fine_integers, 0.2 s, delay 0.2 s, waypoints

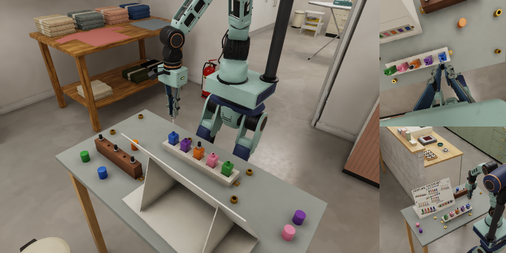R 399 -37 187, 1 0 -100, 1 -100 0, 11. Base. Camera 994 540 701, -63 -52 -58, -65 76 2
39908,-3706,18727,-31397,-99,-93,1146,0,0,0

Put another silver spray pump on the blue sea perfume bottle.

39949,-3627,17714,-31346,-229,-72,0,-71,5,-3
